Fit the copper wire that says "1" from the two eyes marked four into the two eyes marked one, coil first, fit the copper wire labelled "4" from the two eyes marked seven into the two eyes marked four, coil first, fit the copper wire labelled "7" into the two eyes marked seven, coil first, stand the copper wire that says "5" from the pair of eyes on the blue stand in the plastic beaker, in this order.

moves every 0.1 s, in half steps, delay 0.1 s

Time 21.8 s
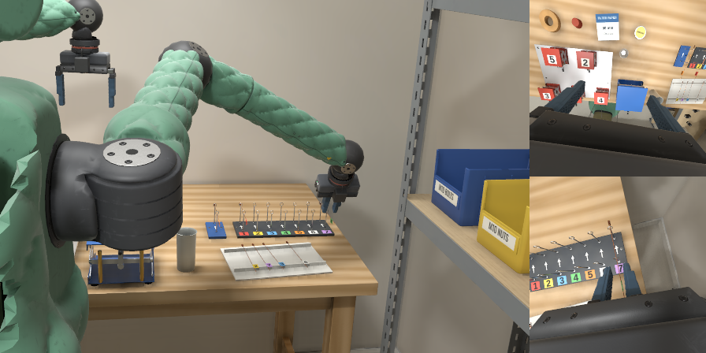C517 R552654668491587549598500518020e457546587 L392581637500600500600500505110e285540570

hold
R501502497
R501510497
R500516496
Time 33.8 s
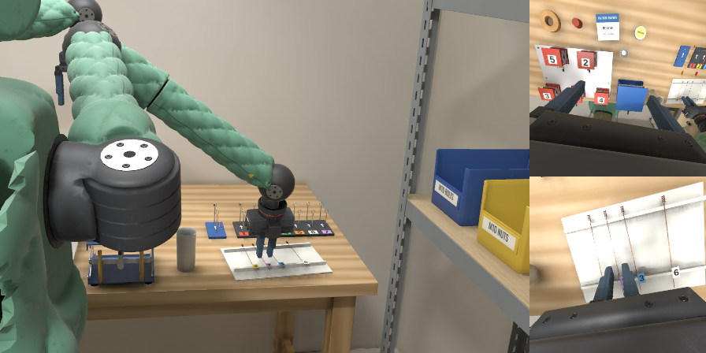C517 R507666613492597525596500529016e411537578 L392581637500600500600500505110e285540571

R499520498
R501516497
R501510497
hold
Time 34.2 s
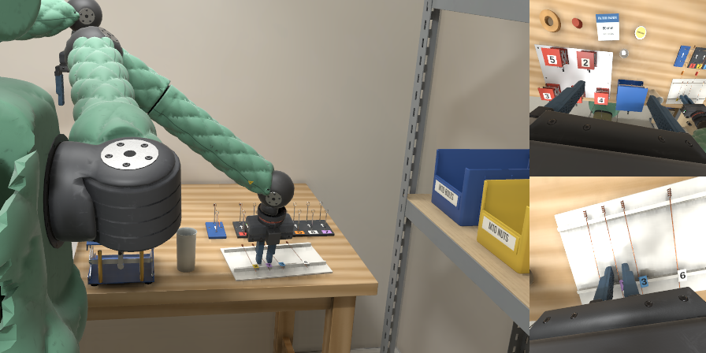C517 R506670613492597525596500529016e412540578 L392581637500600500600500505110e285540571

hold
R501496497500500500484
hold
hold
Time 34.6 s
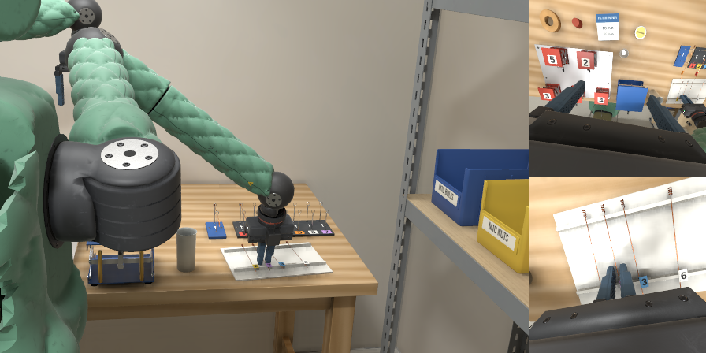C517 R506670613492597524596500529001e412541579 L392581637500600500600500505110e285540571

hold
hold
R501494497
R501488497
R502478499
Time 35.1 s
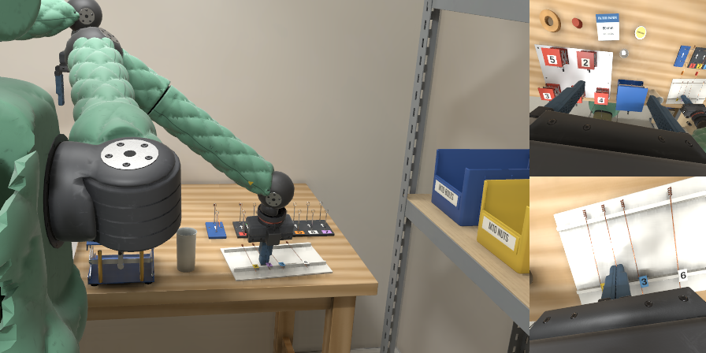C517 R506670613492597524596500529000e412540579 L392581637500600500600500505110e285540571

R501474497
R499478498
R499484498
hold
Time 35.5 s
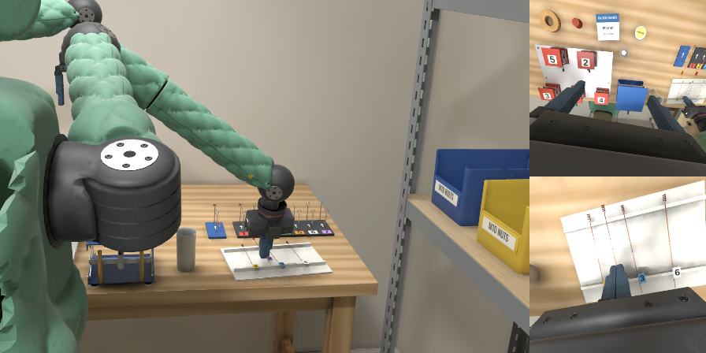C517 R506666613492597524596500529000e411538578 L392581637500600500600500505110e285540571

R502494499
hold
hold
hold
R501494497
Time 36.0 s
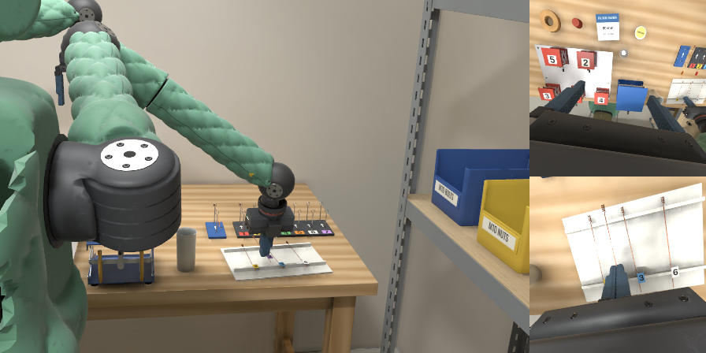C517 R506665613492597524596500529000e411537577 L392581637500600500600500505110e285540571

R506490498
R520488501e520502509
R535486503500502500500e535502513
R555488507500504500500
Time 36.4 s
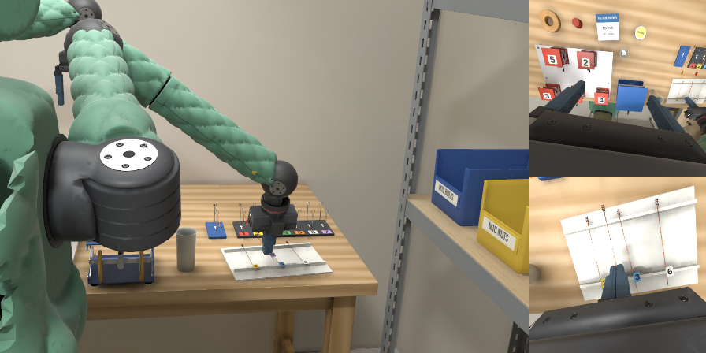C517 R509663613492597525596500529000e412536578 L392581637500600500600500505110e285540571

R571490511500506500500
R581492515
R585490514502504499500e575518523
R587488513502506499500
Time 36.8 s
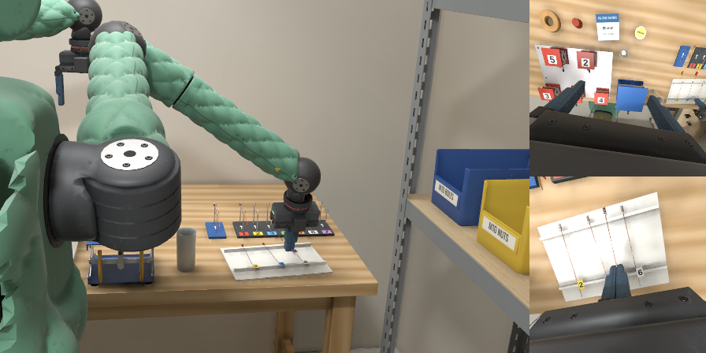C517 R524662616493597524597500526000e424537581 L392581637500600500600500505110e285540571

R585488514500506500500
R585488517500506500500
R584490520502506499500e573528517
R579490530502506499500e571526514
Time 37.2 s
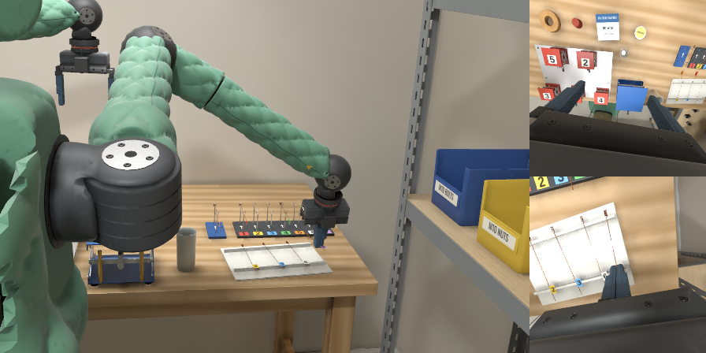C517 R543660620494597525598501522000e439539585 L392581637500600500600500505110e285540571

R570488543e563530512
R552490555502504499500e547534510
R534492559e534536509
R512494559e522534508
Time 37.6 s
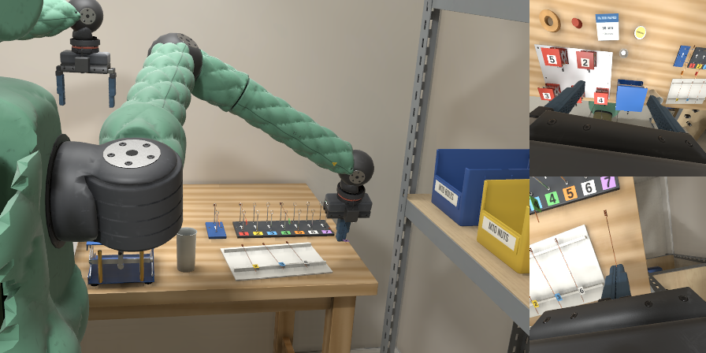C517 R556659630495597526598500519000e452542587 L392581637500600500600500505110e285540571

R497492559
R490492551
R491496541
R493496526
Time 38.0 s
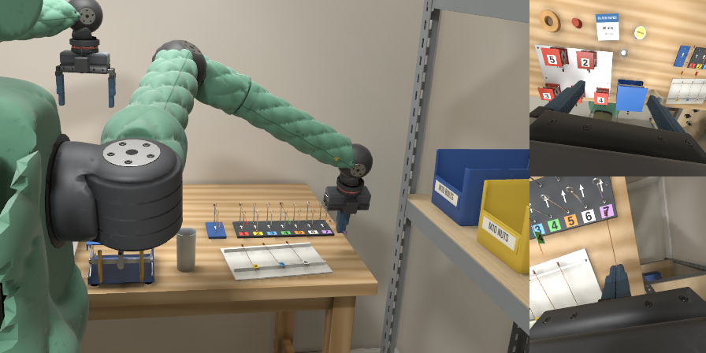C517 R557658642495597526598500518000e454545587 L392581637500600500600500505110e285540571

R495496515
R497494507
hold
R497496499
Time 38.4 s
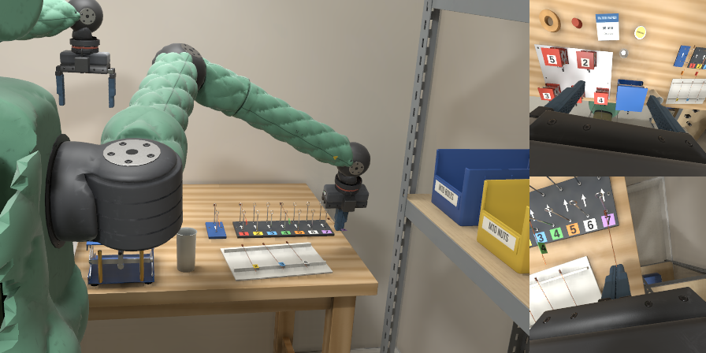C517 R556658645495596526598500518000e454547588 L392581637500600500600500505110e285540571

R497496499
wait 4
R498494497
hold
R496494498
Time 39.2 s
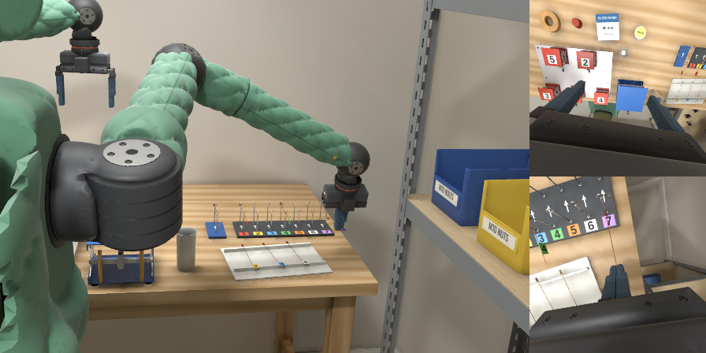C517 R556658645495596526598500518000e454547588 L392581637500600500600500505110e285540571

hold
hold
hold
R498494497503500501500
R498494497508502502500
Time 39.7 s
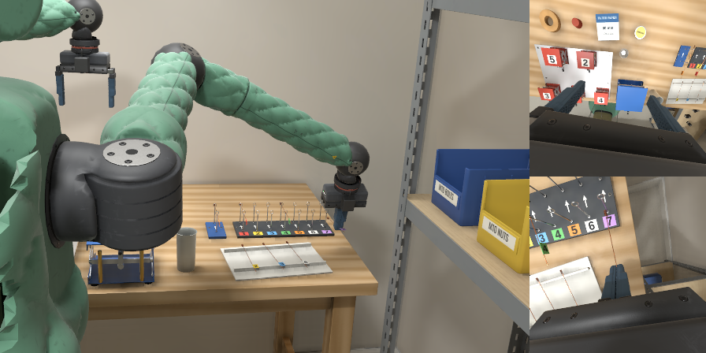C517 R556658646495596526598500518000e454547588 L392581637500600500600500505110e285540571

R499492498513502501500e514498500
R499494498513500501500
R498494497511500502500
R499494498509500503500
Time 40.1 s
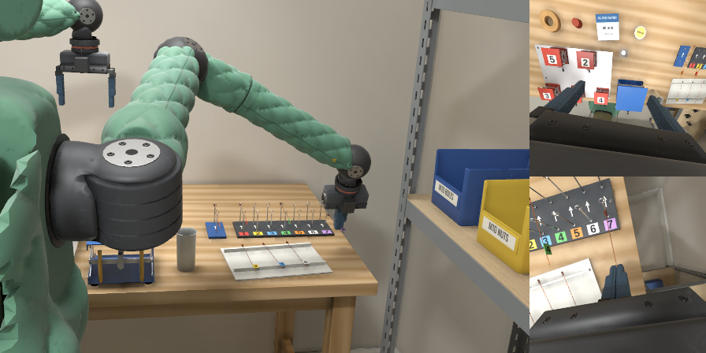C517 R556658645494594534598500518000e455544587 L392581637500600500600500505110e285540571

R499494498506500501500
R498496497503500501500
hold
hold
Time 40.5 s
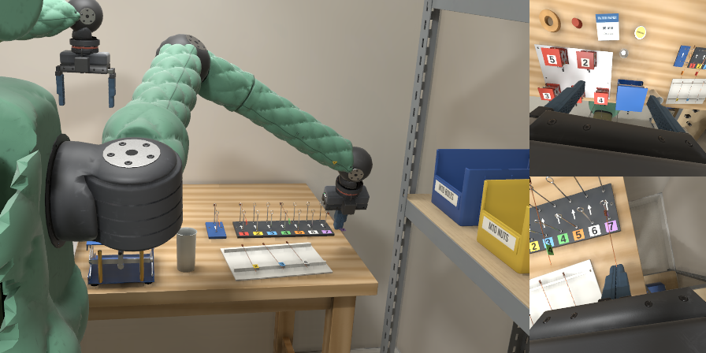C517 R556657646493592537598500518000e456542587 L392581637500600500600500505110e285540571

R499496498
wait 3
R497494499
R497494502
R496494505
R495496510
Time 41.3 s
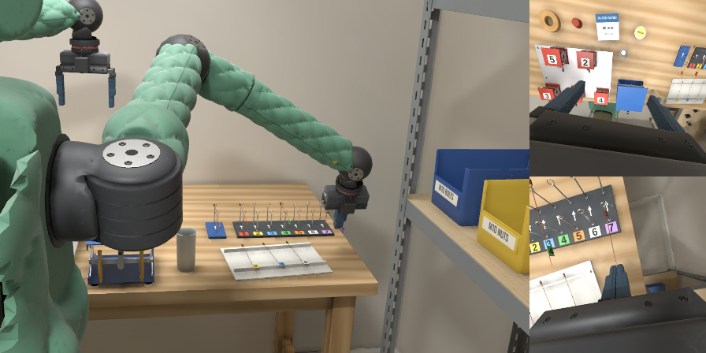C517 R556657646493592537598500517000e456542587 L392581637500600500600500505110e285540571

R495496515
R494496520
R494496523502500499500
R493494526
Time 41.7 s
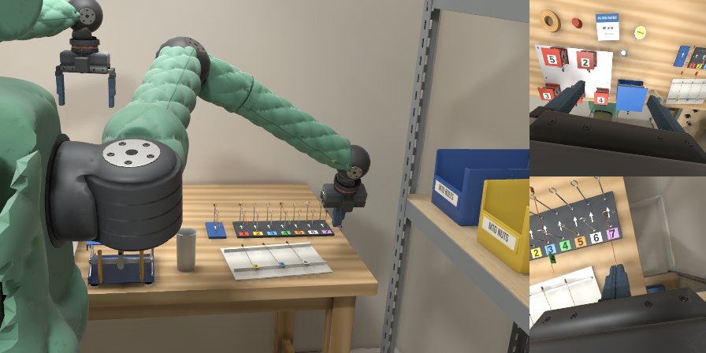C517 R555657650493592537598500517000e456544587 L392581637500600500600500505110e285540571

R493494526e512520504
R493496526e512522504
R493496526
R491496527
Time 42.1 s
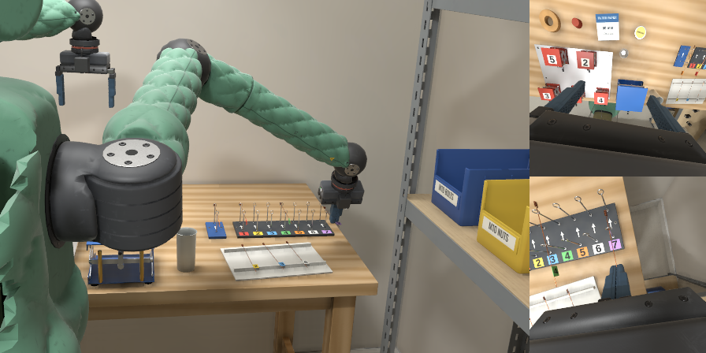C517 R554657657493592538598500518000e457545587 L392581637500600500600500505110e285540571

R491496527
R493496526
R494494528
R493494526
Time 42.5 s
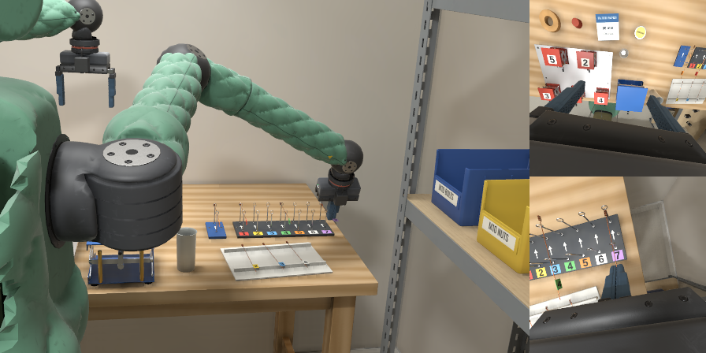C517 R552658663493592538598500518000e457547588 L392581637500600500600500505110e285540571

R494496520
R495496515
R497498509
hold
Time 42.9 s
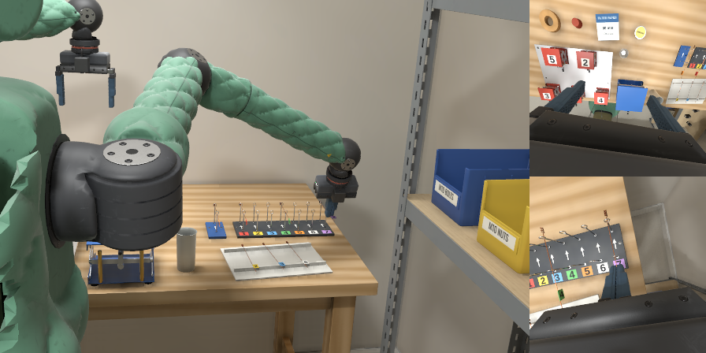C517 R552658668493592538598500517000e457550588 L392581637500600500600500505110e285540571

R499498498
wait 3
R498496497500500500520
hold
hold
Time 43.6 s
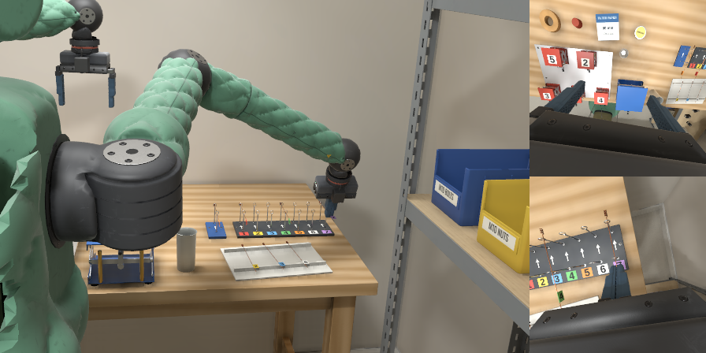C517 R552658668493592538598500517000e457550588 L392581637500600500600500505110e285540570

hold
hold
hold
hold
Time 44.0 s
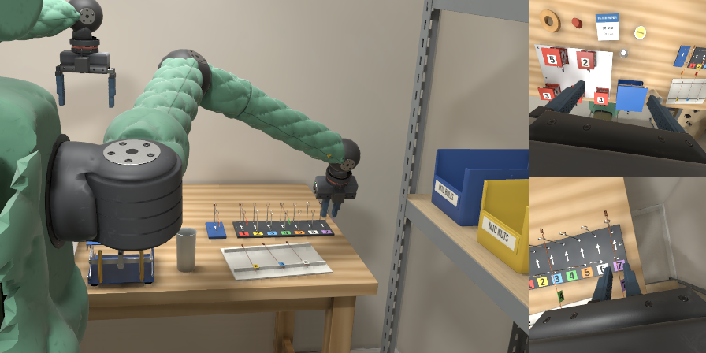C517 R552658668493592538598500517020e457550588 L392581637500600500600500505110e285540571

hold
hold
hold
hold
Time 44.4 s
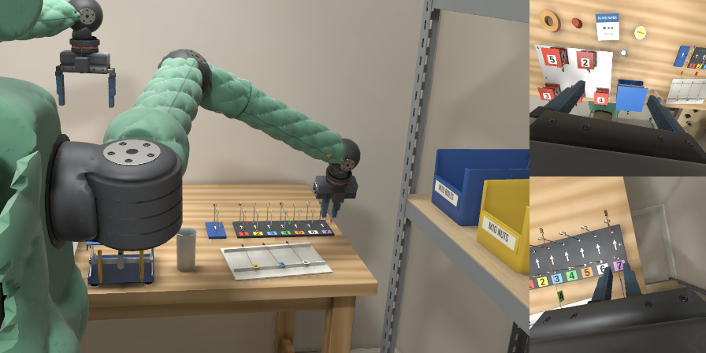C517 R552658668493592538598500517020e457550588 L392581637500600500600500505110e285540571

hold
hold
R499490498 L502500499500504500500
R499482498e510508501 L506504498499508503500
R499468498 L514510500499516506500
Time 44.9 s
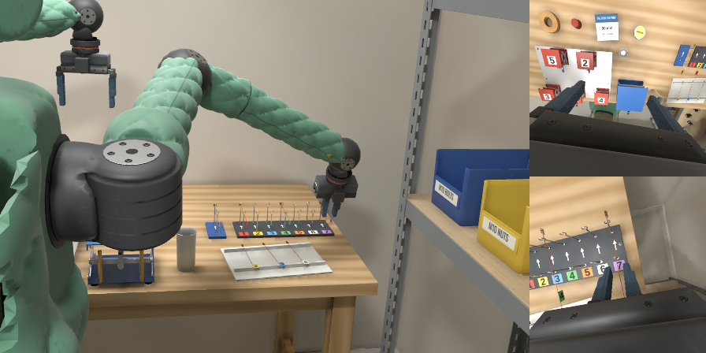C517 R552657668493592538598500518020e457550588 L393582637500600500600500503110e285540571

R499456498 L522514500501524509500
R498446497 L528520503499530510500
R498438497500500500540 L531522504499532513500
R498438497500500500540e503486498 L532524505499534513500e562508522
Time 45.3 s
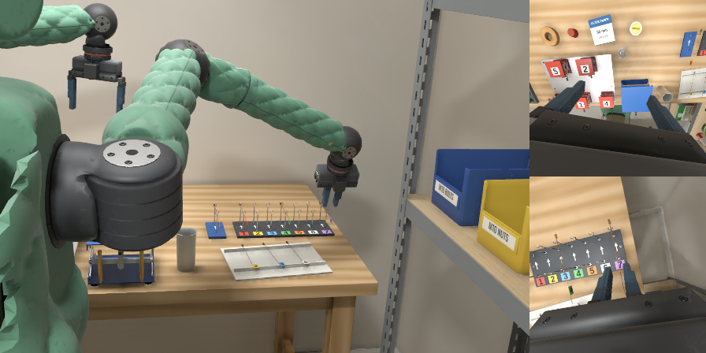C517 R552648668493592538598500517020e456545587 L398586638493600499598507484110e291541573

R497438499500500500540e506488498 L534524504499536513500
R499442498500500500540e503492498 L534524504499536513500
R498450497500500500540e504498500 L531524504499536513500
R496464498500500500523 L532524505499536513500
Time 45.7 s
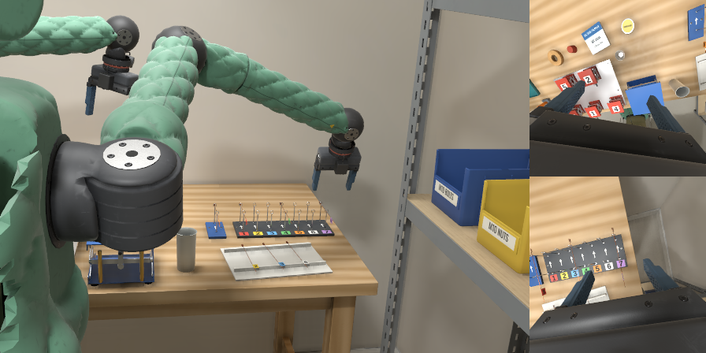C517 R552637668493592538598500517098e454538586 L406592640483599502590516459110e302541577

R496478498 L534524504500536512500
R499488498 L534524504500536512500
R499492498 L534524504499534513500
L534524504499534513500
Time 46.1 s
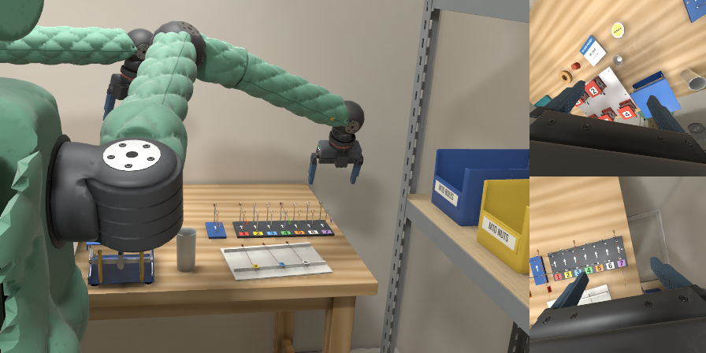C517 R552633668493592538598500517110e454536585 L413597641475597506573523436110e312542579

L532522505499536513500e559510510
L534524504499536513500
L532520505500534512500
L534524504500536512500
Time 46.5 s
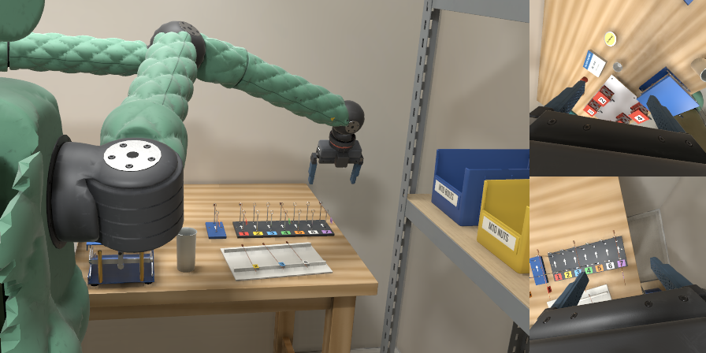C517 R552633668493592538598500517110e453535585 L421603643468594513552528419110e323542581

L534524504499536513500
L534524504499536513500
L532524505499536513500e553514504
L532522505500536512500e553512504
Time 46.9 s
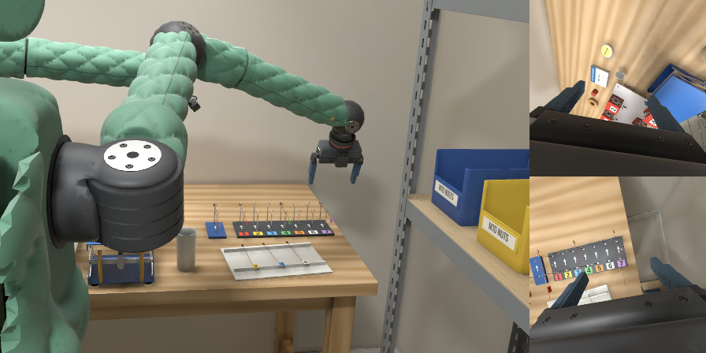C517 R552633668493592538598500517110e453535585 L429609644464591521525531408110e332544581

L534522504500534512500e552514502
L534522504499534513500
L534522504499536513500
L535524506499536513500
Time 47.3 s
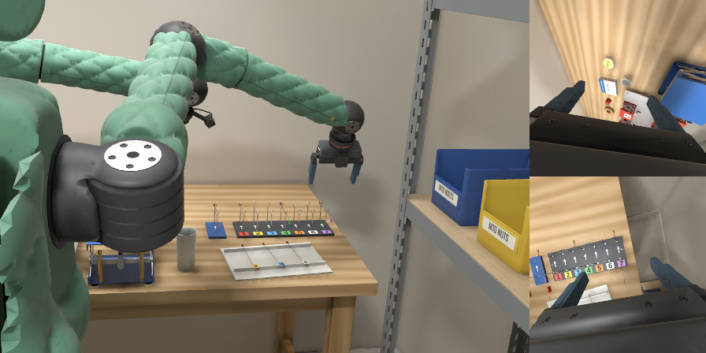C517 R552633668493592538598500517110e453535585 L436615646462587530497531405110e340544581

L535524506500536512460
L535524506500536512460
L532522505499536513460
L534522504499536513460e545520500
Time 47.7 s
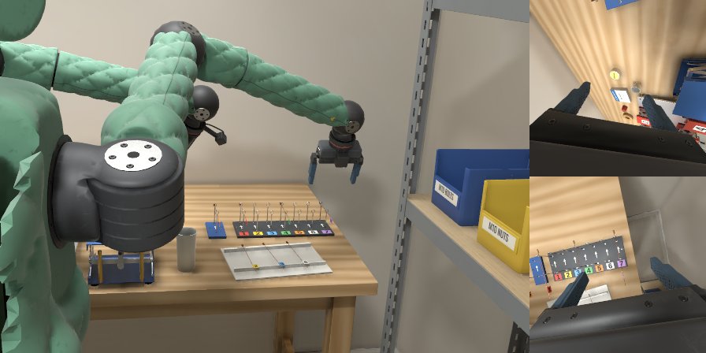C517 R552633668493592538598500517110e453535585 L444621648463584540469529409082e347546581

L534524504499536513460e544518498
L537524505498536511467
L534524504498534511500
L534524504500536512500
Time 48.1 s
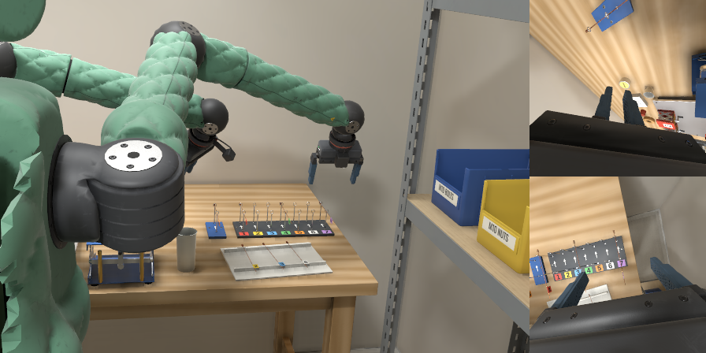C517 R552633668493592538598500517110e453535585 L452626649467582547444523421020e354547581

L535522506500536512500
L535522506499536513500
L534524504499536513500e537526498
L535528503499536513500e536526496
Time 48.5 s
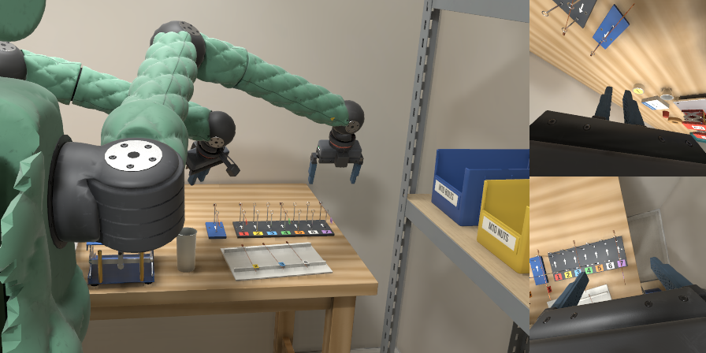C517 R552633668493592538598500517110e453535585 L460632651473579555423516438020e360549580

L535530506499536513500e534534497
L534540504498536511500e535540499
L534544504499534510500
L531548504499534510500
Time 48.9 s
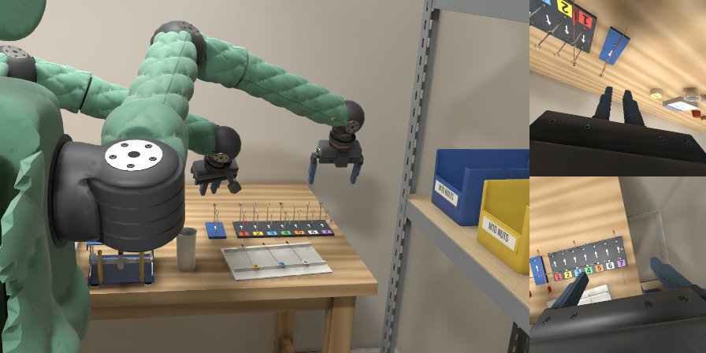C517 R552633668493592538598500517110e453535585 L468641653481578560408507461020e365552580

L530546502499530510500
L523538502500522507500
L514530500500516504500
L504516500
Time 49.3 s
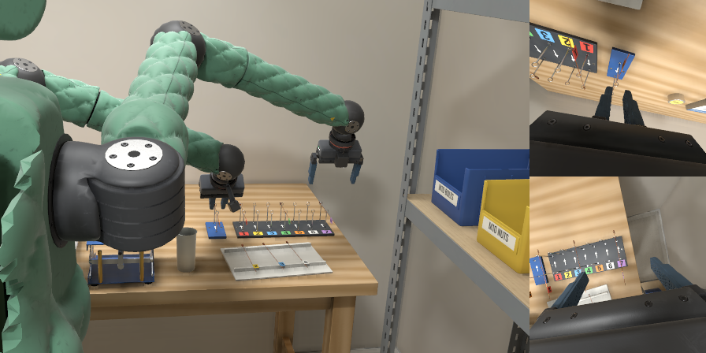C517 R552633668493592538598500517110e453535585 L474651654487577563402501480020e369558579

L501506497500502500500
hold
hold
L499498498
hold
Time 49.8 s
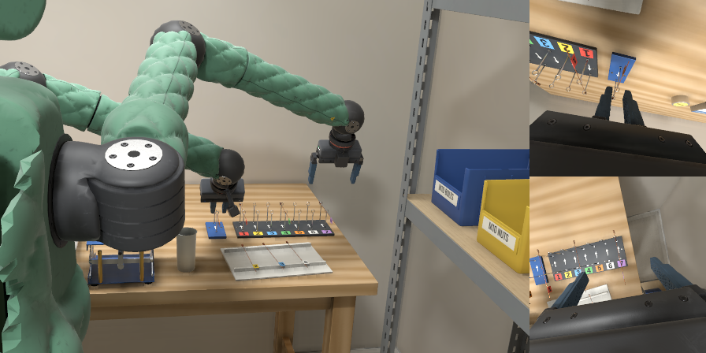C517 R552633668493592538598500517110e453535585 L474653654488577563402500482020e370560579

hold
hold
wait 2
L495492496
L494492494
